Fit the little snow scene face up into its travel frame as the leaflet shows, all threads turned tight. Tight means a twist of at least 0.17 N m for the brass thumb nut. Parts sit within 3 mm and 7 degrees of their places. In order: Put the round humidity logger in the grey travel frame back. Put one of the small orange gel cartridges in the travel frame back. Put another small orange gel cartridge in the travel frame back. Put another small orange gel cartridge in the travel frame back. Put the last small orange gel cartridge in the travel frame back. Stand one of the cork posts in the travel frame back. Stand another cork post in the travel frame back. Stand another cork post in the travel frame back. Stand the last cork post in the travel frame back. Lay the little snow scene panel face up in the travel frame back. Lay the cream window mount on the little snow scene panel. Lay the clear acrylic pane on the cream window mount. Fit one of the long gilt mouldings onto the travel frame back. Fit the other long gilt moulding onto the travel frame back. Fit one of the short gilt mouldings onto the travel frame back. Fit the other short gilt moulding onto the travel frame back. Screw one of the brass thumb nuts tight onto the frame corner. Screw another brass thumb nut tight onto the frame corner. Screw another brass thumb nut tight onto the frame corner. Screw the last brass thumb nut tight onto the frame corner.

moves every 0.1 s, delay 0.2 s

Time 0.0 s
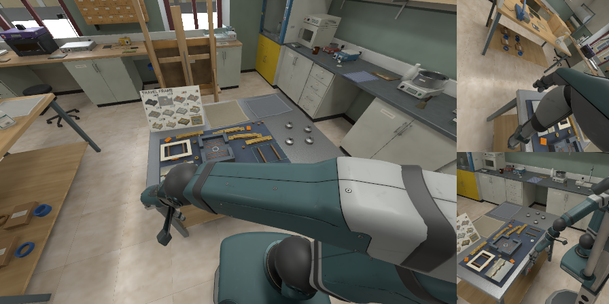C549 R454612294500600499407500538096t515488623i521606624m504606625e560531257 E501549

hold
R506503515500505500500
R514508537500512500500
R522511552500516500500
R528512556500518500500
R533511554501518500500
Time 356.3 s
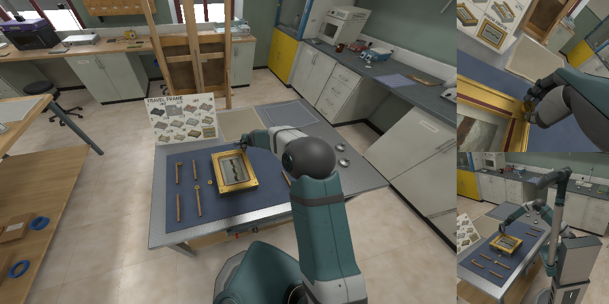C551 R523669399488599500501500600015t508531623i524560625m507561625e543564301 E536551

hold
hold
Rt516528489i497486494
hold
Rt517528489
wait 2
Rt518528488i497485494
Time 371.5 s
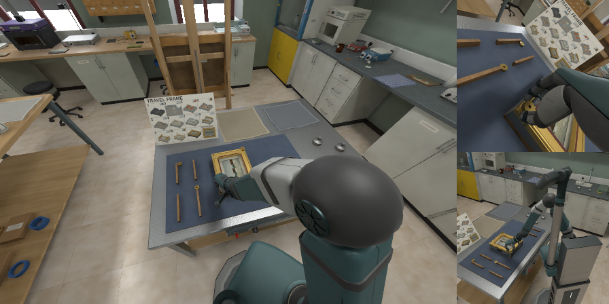C551 R493668334496600507452492587022t515526625i524562626m506564624e533540270 E536551

R498495503507500504500t500491499i500510499
R496497503504500502500t500493500i499506500m500505501
R492499503502499501500t500499500
R488500503501498500500t500503500
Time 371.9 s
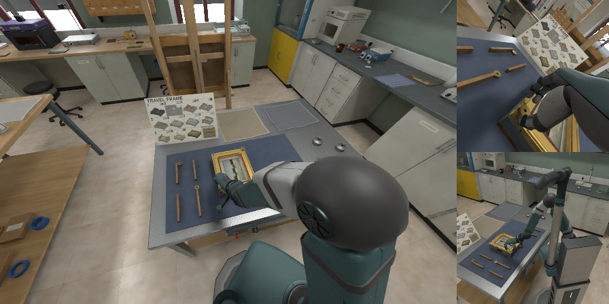C551 R492665335490598517452480585042t515516624i524574625m506573625e533540270 E536551

R487500505500498500500
R488501508t501507500
R492501512t501510500
R496501513t499512500
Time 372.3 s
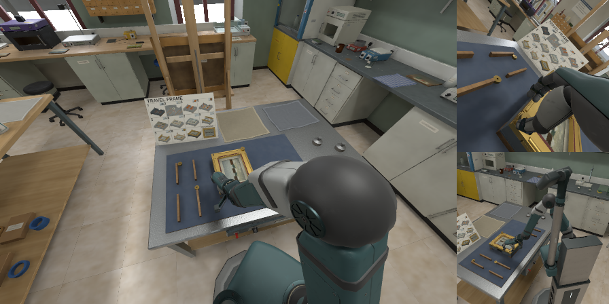C551 R488665338490598518450480584048t517512625i524574626m506574626e531541271 E536551

R502500513500501500500t495511499
R507500511500502500500t493508499
R510500507500503500500t492503499
R512500502t498497500
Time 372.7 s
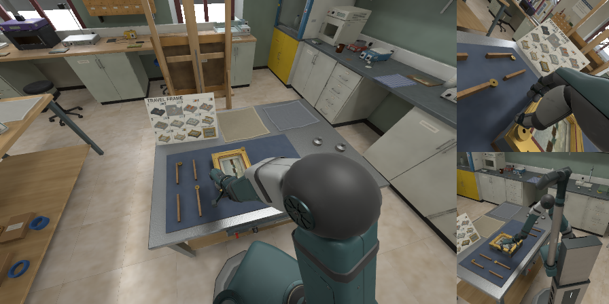C551 R488665342490598518452480585035t516524624i524574626m506574626e531543273 E536551

R512500497500502500500t501495501
R511500494t502494501
R508501490t501492501
R504502487500499500500t502490501
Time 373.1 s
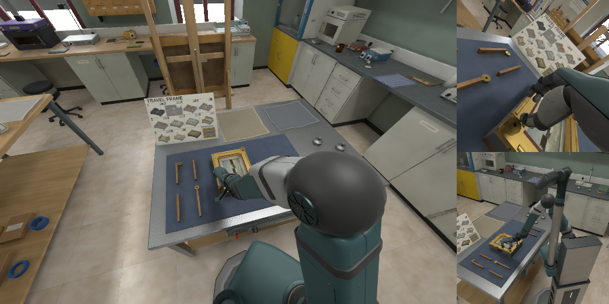C551 R492665342490598518455479587033t514526624i524574626m506574626e533542272 E536551

R498502486500498500500t503489501
R493502487500497500500t506488501
R489503491499497500500t509488502
R487504495499497500500t511492502
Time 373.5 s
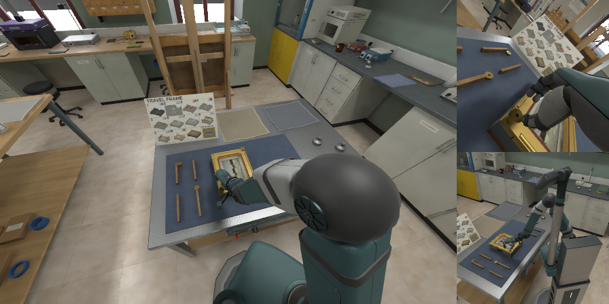C551 R492665338490598519452479585039t508520623i524574626m506574626e533541271 E536551

R487505501t512494502
R488506505t511497501
R492506509t513500501
R495506512501501501500t512505500
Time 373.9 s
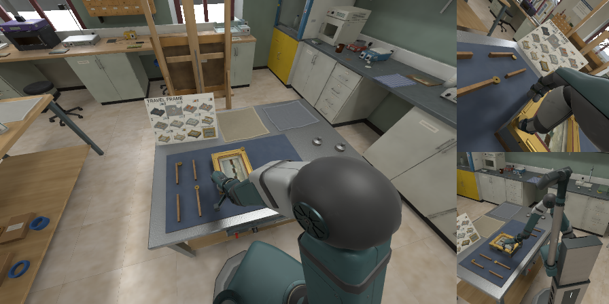C551 R488664338490598517450480584048t510512625i524574626m506574626e531541271 E536551

R501503513501502501500t504507500
R507501510501503501500t498507499
R510500506501503501500t497505500
R512500503500502500500t491503500
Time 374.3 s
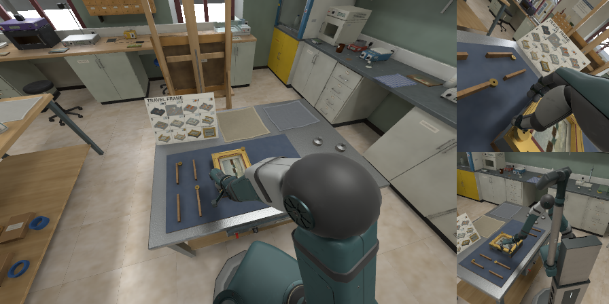C551 R488666342490598518452480585042t527517625i524574626m506574626e531543273 E536551

R513500498500502499500t489500500
R512500493t487497500
R508501488t489493501
R504502486500499500500t491489501
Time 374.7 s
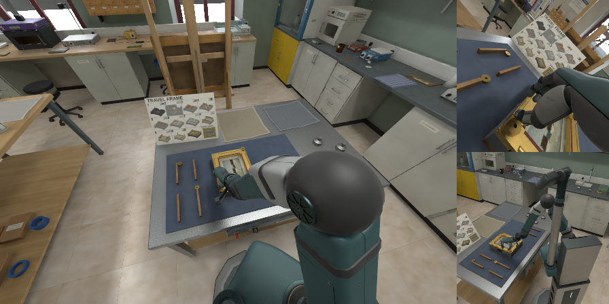C551 R492665343490598518455479587032t521527623i524574626m506574626e533542273 E536551

R499502486500498500500t495486502
R494502487499497500500t499484502
R489502491499497500500t503486502
R487503495499497500500t507489502
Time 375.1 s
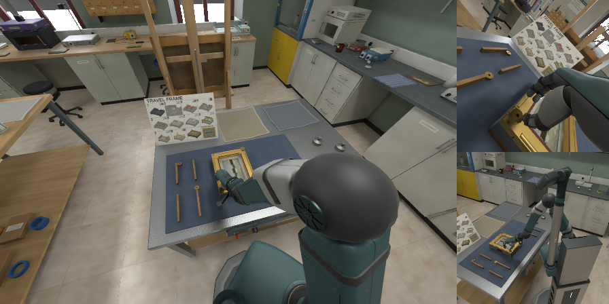C551 R492665338490598519453479586035t507524623i524574626m506574626e533541271 E536551

R487504500500498500500t510492501
R488505505500498500500t513496501
R491506509t514499501
R495506511500501501500t515505501
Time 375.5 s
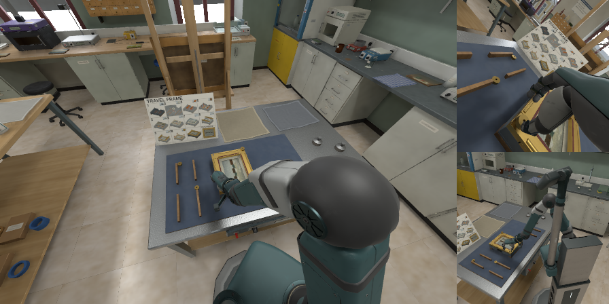C551 R488665338490598518450480584048t506511624i524574626m506574626e531541271 E536551

R499506512501502502500t515511501
R503506512501503502500t514516501
R507507510502503502500t511522500
R509507507502503502500t508526500
